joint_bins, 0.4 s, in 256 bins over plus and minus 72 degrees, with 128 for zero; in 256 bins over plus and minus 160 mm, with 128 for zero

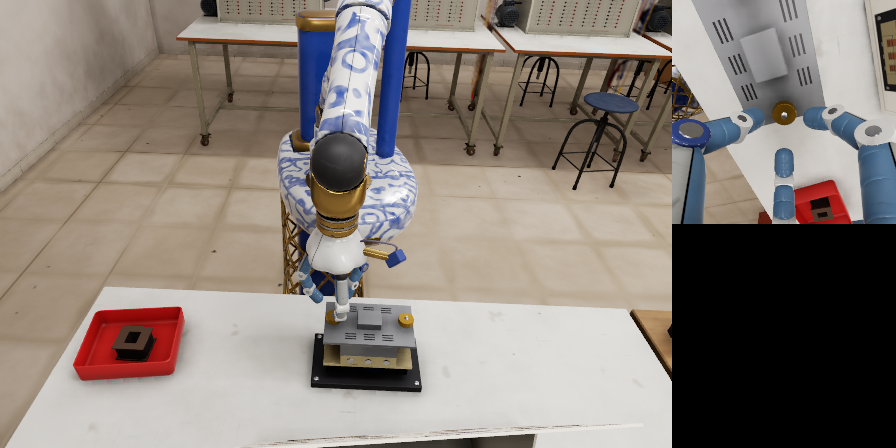R joints -4 26 -20 102 10 55 39, 503 -92 160, -1 0 -100, 51 -86 -1, 38, tips 0 -27 147, 24 13 146, -24 14 146. Torso joints 573. Base. Camera 1026 -203 703, -79 16 -59, 18 98 3

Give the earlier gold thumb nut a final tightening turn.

128 129 128 128 128 127 126 69 128 128 128 128 128 128 128 128 128 128 128 128 128
